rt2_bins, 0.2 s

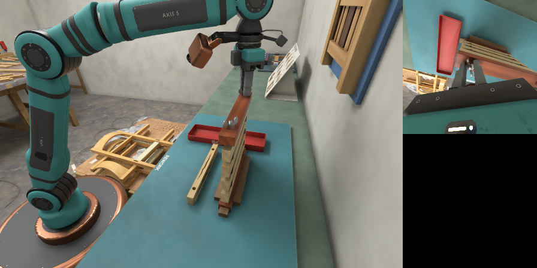R 796 276 1055, 0 0 -100, 52 -85 0, 18. Camera 889 -302 1270, -33 78 -54, 93 36 -4

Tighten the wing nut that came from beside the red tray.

0 128 128 128 128 128 128 255
